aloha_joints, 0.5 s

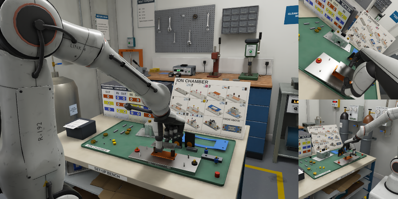R joints 14 -3 127 16 24 -36, 567 -74 66, 1 0 -100, 100 -3 1, 27, tips 23 34 156, 23 100 158, 9 64 89, -14 61 80, -31 59 72. Torso joints 439. Base. Camera -169 -343 491, 88 40 -27, 40 -91 -3
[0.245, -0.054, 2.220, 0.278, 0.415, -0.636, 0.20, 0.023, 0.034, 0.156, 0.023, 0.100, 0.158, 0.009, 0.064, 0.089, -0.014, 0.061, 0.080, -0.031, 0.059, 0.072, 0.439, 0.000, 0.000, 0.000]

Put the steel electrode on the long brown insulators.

[0.248, -0.041, 2.238, 0.335, 0.380, -0.683, 0.08, 0.023, 0.037, 0.155, 0.024, 0.096, 0.157, 0.009, 0.064, 0.089, -0.014, 0.060, 0.080, -0.030, 0.059, 0.072, 0.439, 0.000, 0.000, 0.000]
